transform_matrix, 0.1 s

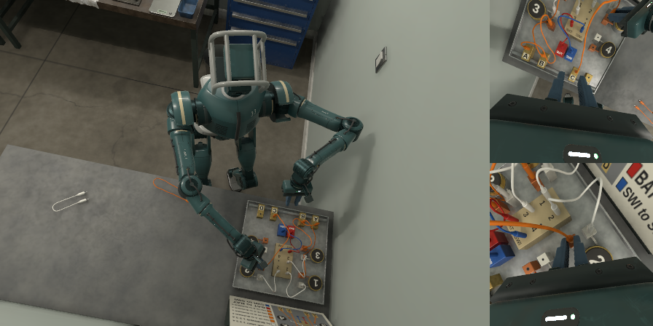R 685 16 857, 40 42 -82, 72 -69 0, 11. L 480 170 1033, 34 -5 -94, -17 -99 0, 26. Base. Camera 753 -244 2203, -37 20 -91, 22 97 12
right matrix: 0.564 0.723 0.399 0.685 0.590 -0.691 0.417 0.016 0.577 0.000 -0.817 0.857; gripper: 0.011
left matrix: 0.927 -0.168 0.336 0.480 -0.160 -0.986 -0.054 0.170 0.340 -0.004 -0.940 1.033; gripper: 0.026
base: 0.000 0.000 0.000

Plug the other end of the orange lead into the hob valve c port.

right matrix: 0.564 0.723 0.399 0.685 0.590 -0.691 0.417 0.016 0.577 0.000 -0.817 0.854; gripper: 0.000
